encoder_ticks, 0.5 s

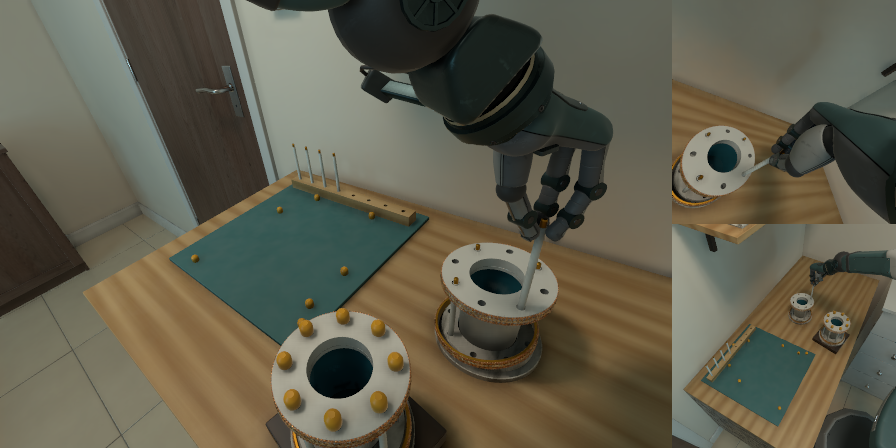R joints 24 33 87 16 -3, 688 -260 228, 10 -8 -99, 92 -36 13, 0, tips 15 35 124, 21 50 126, 4 51 126. Torso joints 619. Base. Camera 403 -362 425, 44 70 -57, 79 -61 -13
2317,2423,3041,2225,2018,0,15,35,124,21,50,126,4,51,126,619,0,0,2048

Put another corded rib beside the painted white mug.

2317,2443,3054,2192,2018,0,15,36,124,21,49,125,4,50,125,619,0,0,2048
